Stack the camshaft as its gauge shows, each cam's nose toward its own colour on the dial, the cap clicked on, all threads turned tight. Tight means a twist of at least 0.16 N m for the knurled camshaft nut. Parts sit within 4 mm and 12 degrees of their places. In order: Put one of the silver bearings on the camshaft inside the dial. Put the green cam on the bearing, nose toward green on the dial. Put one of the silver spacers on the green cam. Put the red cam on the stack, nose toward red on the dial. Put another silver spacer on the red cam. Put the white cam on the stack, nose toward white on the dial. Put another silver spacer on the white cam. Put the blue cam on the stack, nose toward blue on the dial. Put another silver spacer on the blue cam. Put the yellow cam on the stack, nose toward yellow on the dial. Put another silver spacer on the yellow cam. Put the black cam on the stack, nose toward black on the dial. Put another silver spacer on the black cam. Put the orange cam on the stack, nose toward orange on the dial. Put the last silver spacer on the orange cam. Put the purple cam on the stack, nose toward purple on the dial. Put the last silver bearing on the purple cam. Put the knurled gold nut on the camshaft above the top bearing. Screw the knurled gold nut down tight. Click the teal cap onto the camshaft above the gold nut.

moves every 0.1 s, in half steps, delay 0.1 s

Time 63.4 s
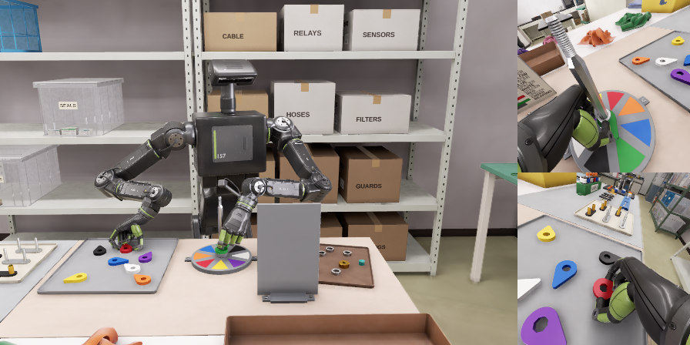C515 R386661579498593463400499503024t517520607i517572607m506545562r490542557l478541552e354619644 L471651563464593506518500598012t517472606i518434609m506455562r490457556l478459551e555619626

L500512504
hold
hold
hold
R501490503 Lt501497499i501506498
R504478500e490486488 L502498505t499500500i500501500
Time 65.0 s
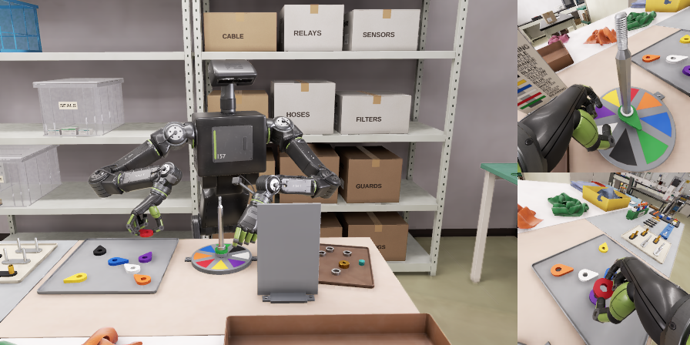C515 R411638563516593466410499456024t516521607i517573608m506545564r490542557l478541552e357611622 L485648560464593507519500598022t517479606i517427608m506457573r490460563l479461559e564616629

R574446471499454497500 L591502473500508500500r500500502
R575442480501452498500i500495499 L590502474500508500500r500500502
R576438492500448500500e523484460 L590502474498508499500
R577438504498448499500e521482464 L590502474497508501500
R576436514498446499500t501506498i501494498m500500499r500501499 L591502473499508502500
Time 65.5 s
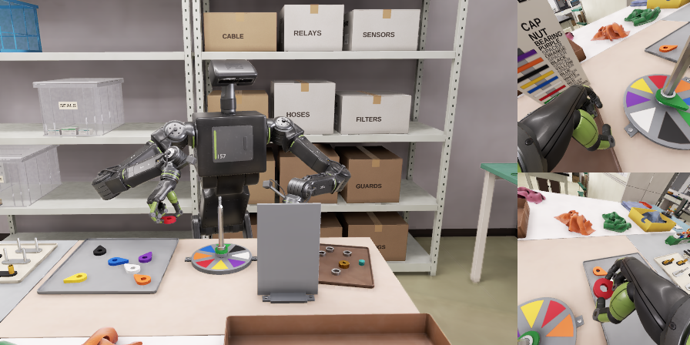C515 R431623557529593477439499421024t516521607i516573608m506545564r490542557l478541552e365610610 L509649553465593509526500597022t517479606i517427608m506456574r490460566l479461559e574612634

R572436522498446499500t501505499i501495499l500501499 L588504473500508500500
R569436527500448500500 L588502473500508500500
R571440528501448498500i501494498e519464463 L588504473500508500500
R572450522501446498500i501495498e517462466 L587508475499508497500
R571462512501446498500i501494498 L579516478499506497500
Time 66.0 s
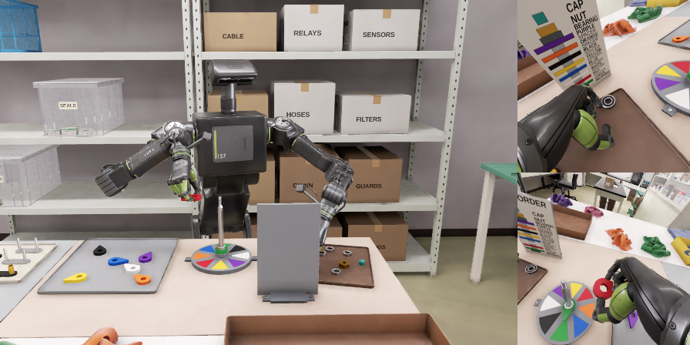C515 R453606564537593495489499401024t517520607i517573608m506545563r490543556l478542551e372602598 L536651545465593513534500594022t517479606i517427608m506456574r490460566l479461559e577608635

R569480502501446498500i500495499 L556530484498504499500
R566492494501450498500 L529540492
R552500491498460499500t500507498i501494498 L510530498
R538502492498470499500i501493498 L502510501
R520502497t500508498i501492497 L498500504
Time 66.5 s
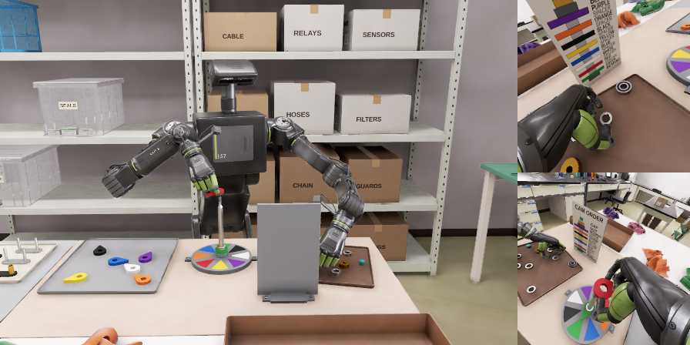C515 R468604564536593510528499404024t517521607i517573608m506545563r490543556l478542551e380602594 L544658543465593513536501593022t517479606i517427608m506456574r490460566l479461559e574609633

R506502501501496498500t500506498i501495498m500500499r500500499 L498500504
R499502502t500504499i501496499
R499502502500500500500m500500501r500500501l500499501 L499498502500502500500
R499500502
L499496502500500500500
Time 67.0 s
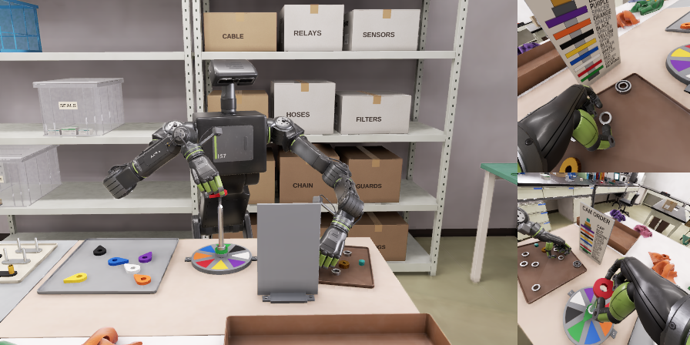C515 R470605563536593512533499405024t517521607i517573608m506545563r490543556l478542551e381603593 L544658543465593513536501593022t517479606i517427608m506456574r490460566l479461559e574609633

hold
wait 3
R498498504 L499498502
R496498503
hold
R499498502
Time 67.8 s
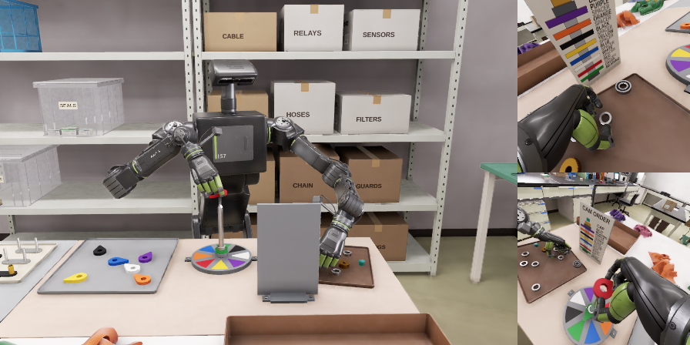C515 R469605563536593512532499405024t517521607i517573608m506545564r490543557l478541552e381603594 L544658543465593513536500593022t517479606i517427608m506456574r490460566l479461559e574609633

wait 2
R498504504500496500500 L499504502
R498508504498492499500 L499510502
R498514504498492499500 L499516502502500501500
R498520504 L499514502t501494500i501506500
R498526504 L499510502t501488500i501512500
